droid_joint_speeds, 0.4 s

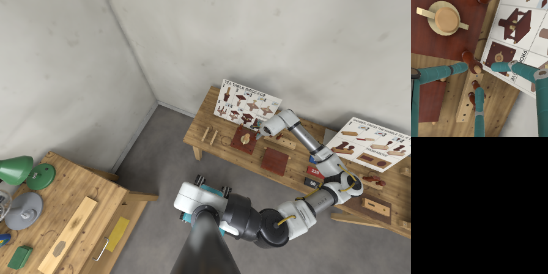R joints 73 49 -79 107 -118 80 -107, 557 -158 1002, 34 1 -94, 91 -26 33, 44, tips 0 -28 200, 24 14 200, -25 14 200. Torso joints 483. Base. Camera 29 14 1982, 33 14 -93, 38 -93 0

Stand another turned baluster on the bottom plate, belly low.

[-0.03, 0.22, -0.04, -0.30, 0.04, -0.23, -0.17, 0.75, 0.000, 0.000, 0.000, 0.000, 0.000, 0.000, 0.000, 0.000, 0.000, -0.001, 0.000, 0.000, 0.000]
